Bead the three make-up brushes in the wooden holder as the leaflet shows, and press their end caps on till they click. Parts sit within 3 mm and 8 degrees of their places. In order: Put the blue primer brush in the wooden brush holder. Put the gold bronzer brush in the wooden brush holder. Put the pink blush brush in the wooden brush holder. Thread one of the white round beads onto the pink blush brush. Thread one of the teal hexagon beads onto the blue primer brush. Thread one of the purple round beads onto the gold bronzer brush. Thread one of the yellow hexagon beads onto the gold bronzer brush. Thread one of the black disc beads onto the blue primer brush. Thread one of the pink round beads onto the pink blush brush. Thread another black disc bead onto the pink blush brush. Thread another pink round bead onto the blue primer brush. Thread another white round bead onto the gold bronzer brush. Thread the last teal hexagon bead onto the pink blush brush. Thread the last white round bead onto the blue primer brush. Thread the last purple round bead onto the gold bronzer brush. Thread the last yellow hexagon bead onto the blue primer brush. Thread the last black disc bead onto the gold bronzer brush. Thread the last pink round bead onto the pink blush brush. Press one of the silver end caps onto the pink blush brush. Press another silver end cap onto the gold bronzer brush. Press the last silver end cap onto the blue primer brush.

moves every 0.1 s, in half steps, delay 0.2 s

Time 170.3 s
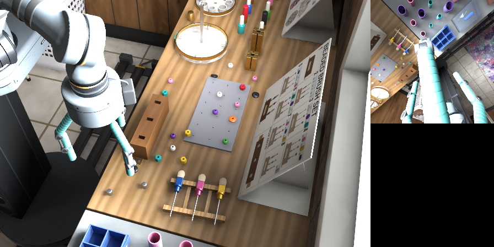C552 R456687382500600500469500405128e412613420

hold
R500504500
R500514500e500514500
R500530500e500532500
R500542500e500542500
R500550500e500542500
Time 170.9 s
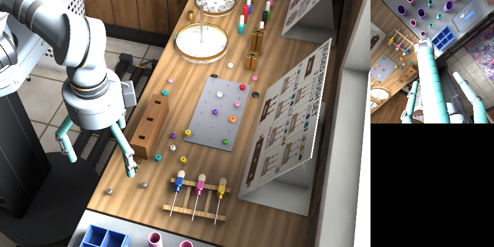C552 R456691382500600500469500405128e412616420

R500550500e500542500
R500546500e500542500
R500542500e500542500
R500540500e500542500
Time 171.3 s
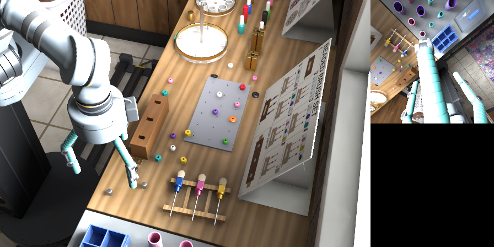C552 R456702382500600500469500405128e412626420

R500540500e500542500
R500542500e500542500
R500542500e500542500
R500540500e500542500
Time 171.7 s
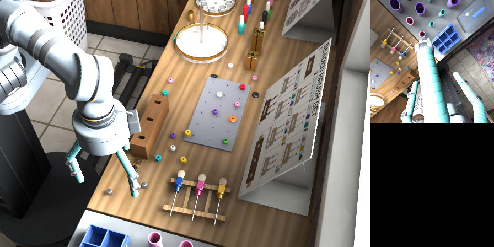C552 R456711382500600500469500405128e412635420

R500536500e500542500
R500526500e500540500
R500514500
hold
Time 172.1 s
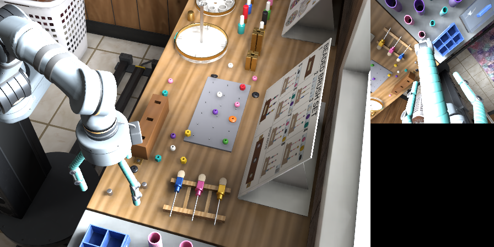C552 R456719382500600500469500405128e412644420

R500500500
hold
hold
R509514506500500500460
R522530513500498500460
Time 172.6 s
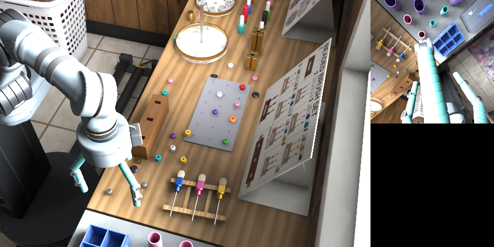C552 R456719382500600500469500405128e412644420

R541550521502494500460
R553564528506488499460
R561570529511480498460
R564566528513472497460
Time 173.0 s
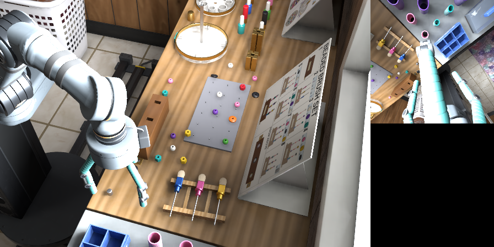C552 R464729386500600502474502404109e418648420

R560556525513468497460
R555546522515468495460
R547540518515468495460
R540536514515468495460
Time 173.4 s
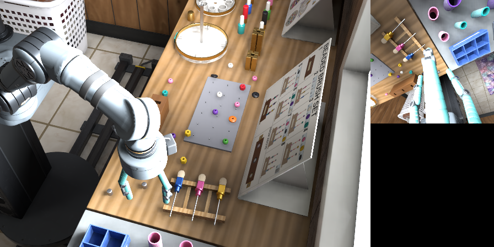C552 R477741392499599513496513401073e430658416

R536534516515466497460
R529534516515466497466
R523540517515468497500
R517546518515468495500
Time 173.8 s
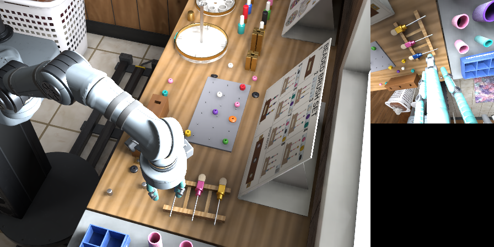C552 R485749395496597524521524405037e440670412

R510552520513470497500
R504556521513474499500
R500548518509484498500
R499536512502494498500
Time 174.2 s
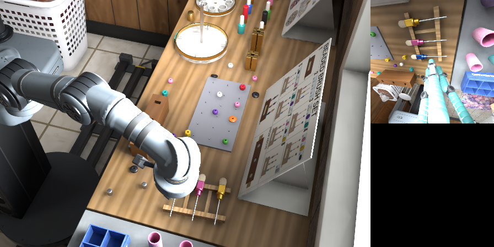C552 R487758399492594532540532414021e446682410

R497518505
hold
hold
hold
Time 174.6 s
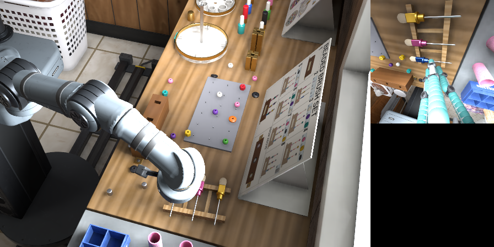C552 R487765402491594534545534417021e447683410

R500500500
R500506502
R499516506
R496524507
R496528509
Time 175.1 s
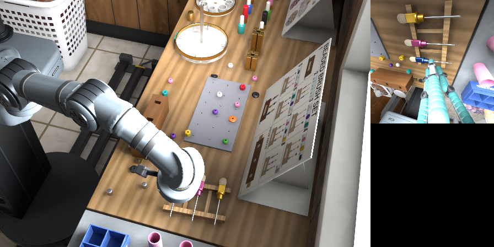C552 R487766402491594534545534417021e447683410

R496526509
R498522510
R499516506
R500508502
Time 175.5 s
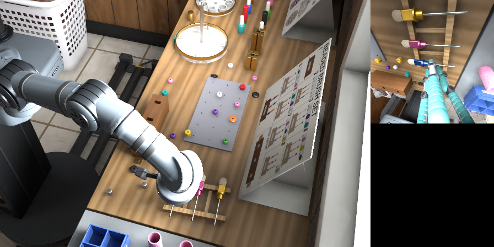C552 R486772404491594534545534417021e447684410

hold
hold
R500500500500500500479
hold
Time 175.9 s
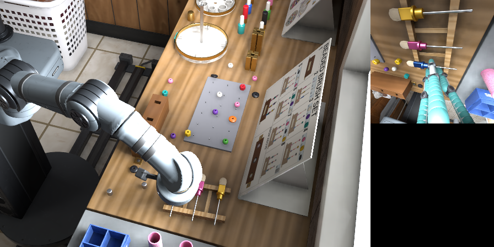C552 R486773404491594534545534417021e447684410

hold
hold
hold
hold
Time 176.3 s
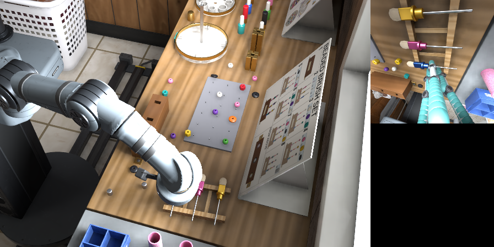C552 R486773404491594534544534417013e447684410

R500490500
R500472500
R497460505494500501500
R491458514483500505500
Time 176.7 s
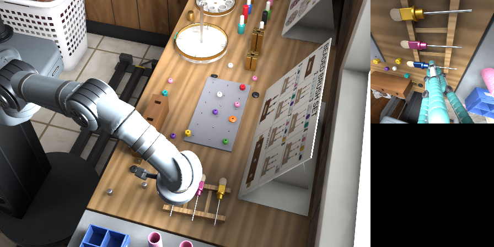C552 R486769404491594533544534417013e446682411

R487458524472500508500e489436553
R483460531465500511500
R480462535463502513500
R480462535463502513500
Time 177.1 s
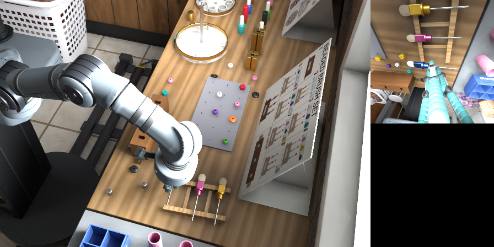C552 R483761410486598512543517411013e443668421

R480466537463502513500
R478468536463502513500
R478468536463502513500
R480470537463502513500
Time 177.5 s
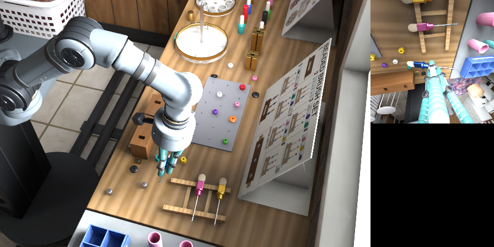C552 R478753417478596485541495409013e442658437

R480472537463502513500
R480472539461502512500
R478472538461502512500
R480472539461502512500
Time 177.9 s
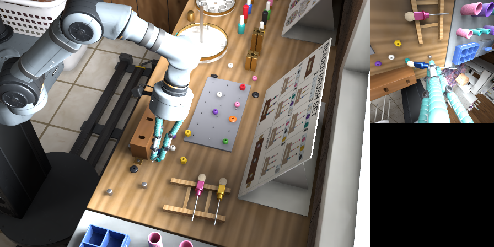C552 R474747424472588462541475412013e443655452

R480474539463502513500
R477476540463502513500
R477476542461502512500
R479476543461502512500
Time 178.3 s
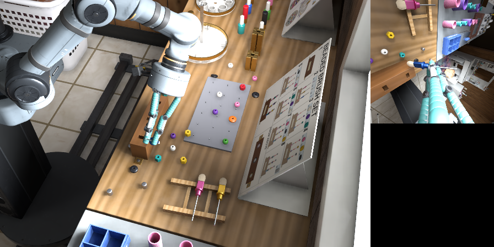C552 R469741434464569437543453423013e447657467

R478480545461502512500
R476482544461502512500
R479488541463502511500
R482498535467502510500
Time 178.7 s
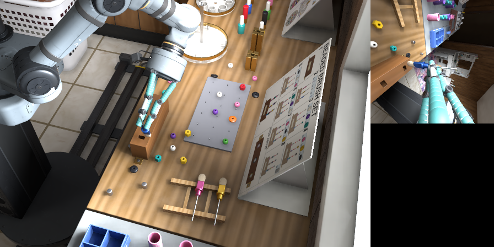C552 R465737442459548423546438437013e453663483

R486510526476502507500
R493520513487500503500
R495518503
R498510502
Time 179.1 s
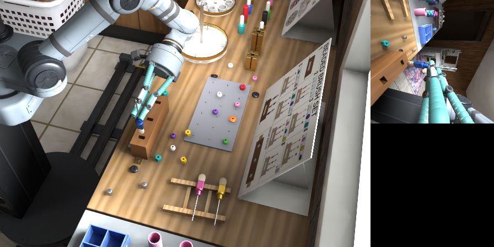C552 R462738448456531416549430449012e458672494

R500502500502502500500
hold
R500500500500500500500
hold
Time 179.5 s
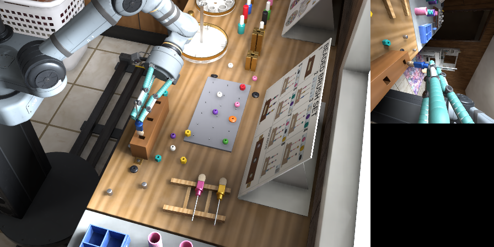C552 R462739448456531416549430448012e459673494

hold
R500506500498502498500
R500514500496502497500
R500526500e504528499
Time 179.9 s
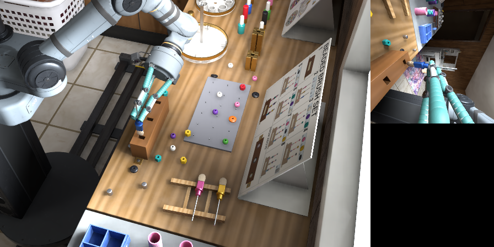C552 R462740448456531416548429449012e459673494

R500536500
R500534498
R500528500
R500526500
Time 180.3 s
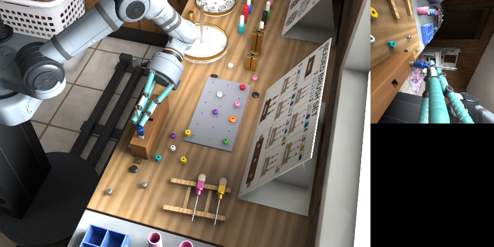C552 R462747448456530415548428449012e461679494

R500528500
R500528500
R500526500502500498510
R500516500
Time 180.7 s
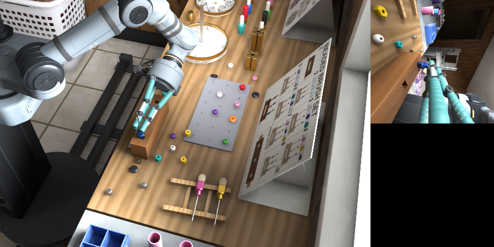C552 R462752448456530415548428450012e462684495

R500506500500500500500
hold
hold
hold
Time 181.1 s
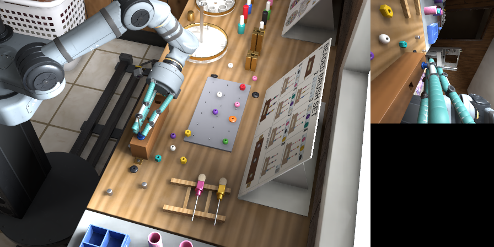C552 R462755448456530416548428449023e462686495

R507494516
R518488530502500500500
R527480536507494497500
R533474527511490496500
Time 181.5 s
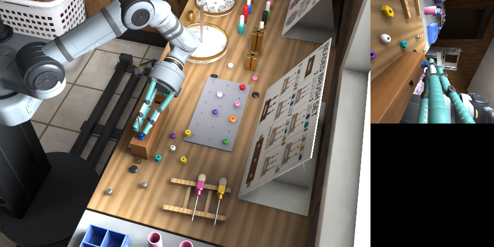C552 R465753452456532416548429448023e463685497

R540476506520484494500
R546484485526478491500
R546490467528476492500
R544496458528478492500
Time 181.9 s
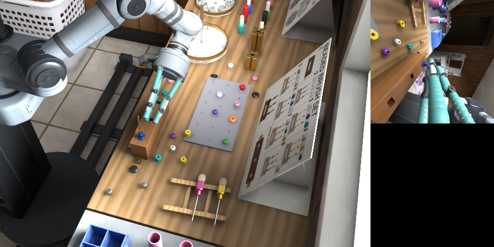C552 R474748453470547417551435444023e458675495

R542500456529478490500
R538504453529478490500
R537504451529476490500
R535506450529476490500
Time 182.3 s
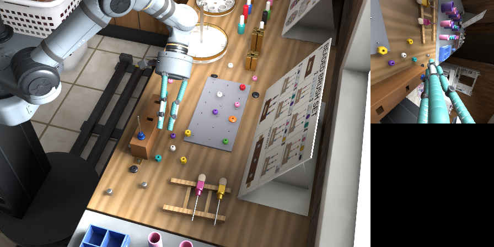C552 R482749444485563424556442441023e451664482

R535508452529476490500
R533508452530478492500
R533510450530478492500
R533512450531476490500
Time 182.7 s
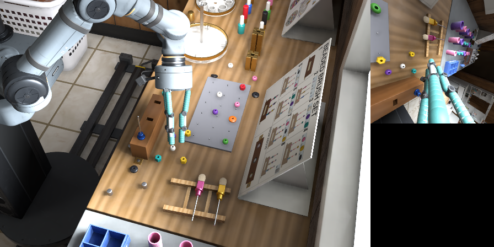C552 R489750433502579438563451440023e442657466

R531512451531476490500
R531510451529476490500
R533512450529476490500
R531514449531476490500
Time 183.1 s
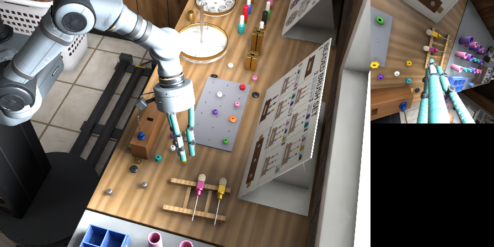C552 R497753421519590461572460443023e435653450

R531514447531476490500
R531516447531478490500
R531518447531478490500
R531520447529476488500
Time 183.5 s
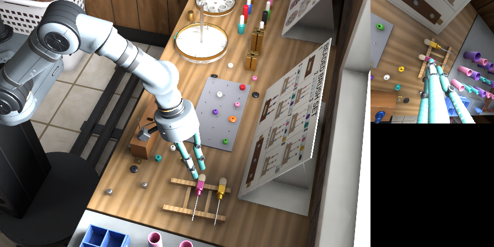C552 R502756411528594482578467446023e433655434

R533522450529476488500
R535524452531476488500
R534528462529478490500
R528528471524480491500
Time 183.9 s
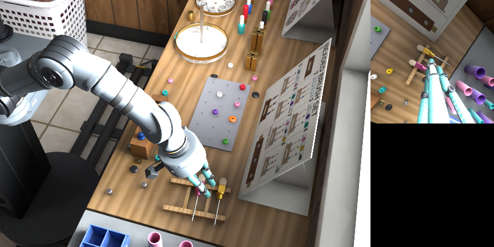C552 R510761398536592511585472455023e435667417

R523528488516488493500
R517528497507496495500
R509518504
hold
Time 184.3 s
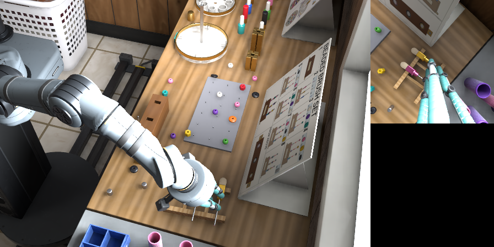C552 R514766396538590523587474459023e439680408

hold
hold
R505512503
R511522506
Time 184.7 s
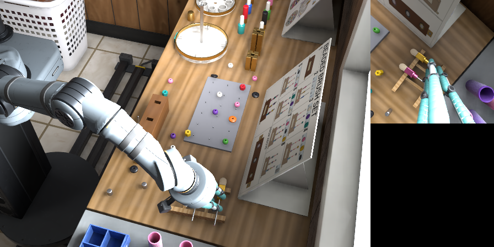C552 R515767396539589523587473458023e439680408

R513526507
R511522504
R506514501
hold
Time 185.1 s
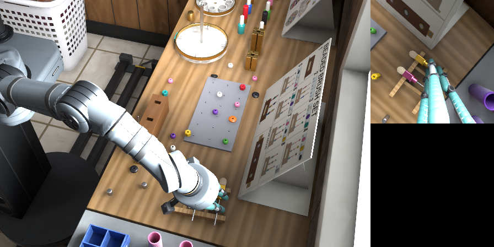C552 R517773397539589523587473458023e442684409

R500500500
R500500502500498500477
hold
hold
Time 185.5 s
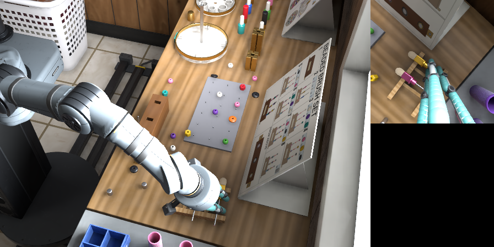C552 R517773397539589523587473459022e442684409

hold
hold
hold
R500498500
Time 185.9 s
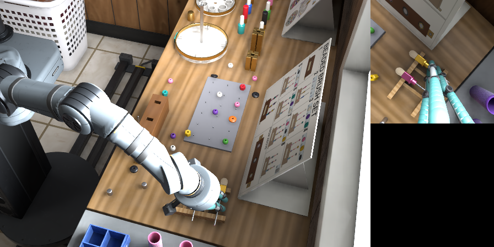C552 R517773397538589523587473459013e442685409

R500482500
R497464504498500500500
R488454516487502503500
R477454530476502507500
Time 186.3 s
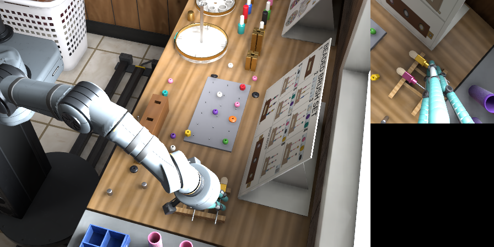C552 R517768398539590521587472459013e441682410

R466454544469502510500e476420566
R461456551465502513500
R458458555463500513500
R457462558461500512500
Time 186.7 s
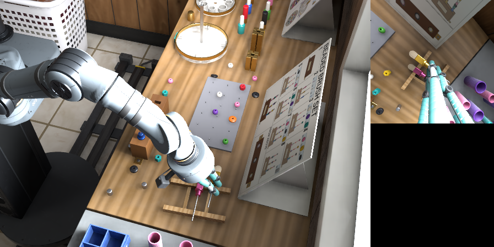C552 R511759406534594502588469464012e436665423

R457466560461502512500
R459468559460502514500
R459470557460502514500
R459470557461504512500
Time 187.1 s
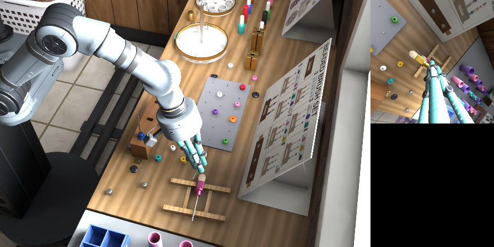C552 R500750420525593472591467474012e431652441

R458470556461504510500
R458472556461502512500
R459474557461502512500
R459474557459504512500
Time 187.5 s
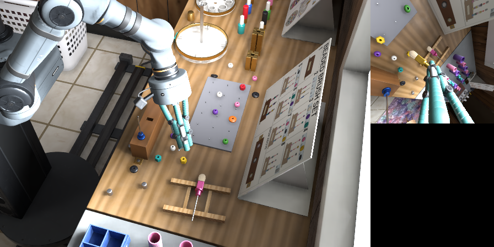C552 R491744433518583447593468482012e431649458

R457474558459504512500
R457476560459502510500
R456478562459502510500
R456480564459504512500e525538597
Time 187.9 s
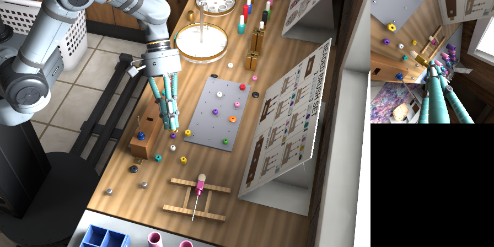C552 R483739444512568427595471489012e435651476

R455484566461504512500
R456488564461502510500
R461496557463502509500
R468506546470504508500
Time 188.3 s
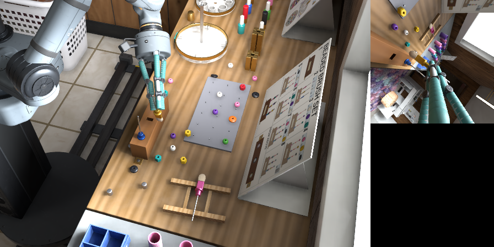C552 R474736458507545411597476496012e439659497

R480520526480502506500
R491526512
R495516503
R498506500
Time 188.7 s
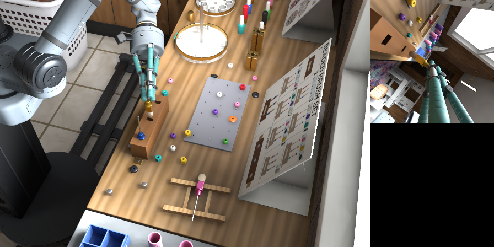C552 R469739465504530405598479498012e442669510

hold
hold
hold
R502506502502502500500
R502516502504502503500
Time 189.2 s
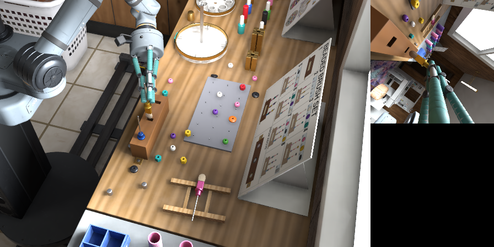C552 R469740464504531405598479498012e442669510

R502528500
R502534500
R500532500
R500528500
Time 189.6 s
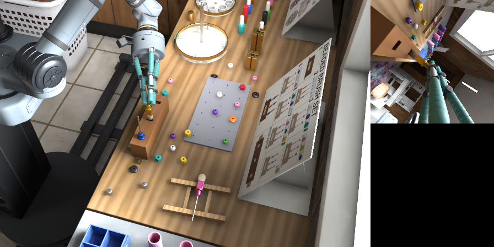C552 R469744465503532405598481496012e444673511

R500526500
R500528500
R500530500
R500526500500500500510
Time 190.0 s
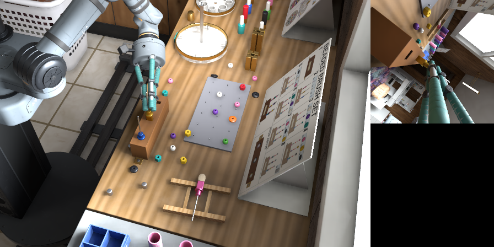C552 R469750465503532405598481497012e446677512

R500516500
hold
hold
hold
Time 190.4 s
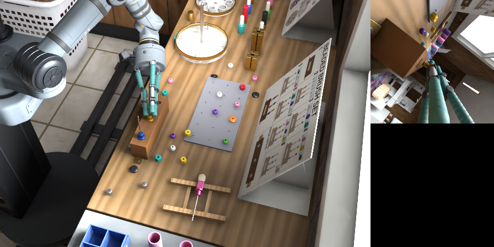C552 R469755465503532405598481497021e447680513

hold
R500494518
R498486536502500500500
R498468559506500499500
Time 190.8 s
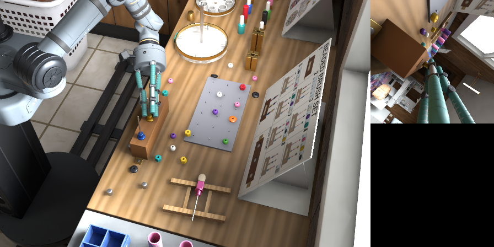C552 R469755465503532405598481496023e446680514

R500452569511500496500
R505444566521502496500
R512442551527502496500
R519454514532502494500e477440442
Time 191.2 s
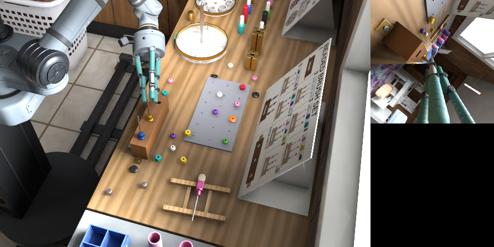C552 R470745480504542409598479494023e442670517

R525470477534502493500
R530486445534502493500
R531498431534502493500
R530508425536502493500
